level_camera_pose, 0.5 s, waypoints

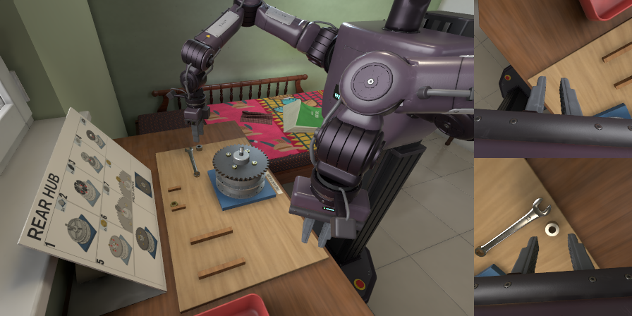R -129 476 745, 0 100 0, 18 0 98, 40. L 151 384 260, 0 100 0, -96 0 29, 19. Base. Camera 552, 1 61 79, 100 -2 0
R468619436500600500518500598040 L538596315500600500404500529019 B500500500

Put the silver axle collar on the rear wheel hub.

R467630436500600500517500598040
